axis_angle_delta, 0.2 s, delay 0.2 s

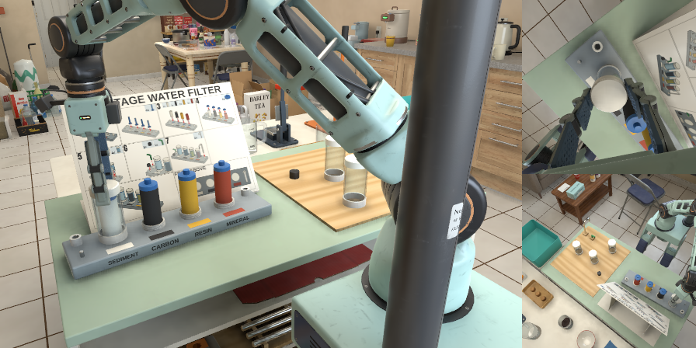R 500 338 143, 0 0 -100, 95 -30 0, 55. Base. Camera -300 415 483, 81 -43 -39, -47 -88 -2

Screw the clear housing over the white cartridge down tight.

position: -0.1 0.0 0.0; rotation: 0.00 0.00 1.00 0.5; gripper: 6.8
base: 0.0 0.0 0.0
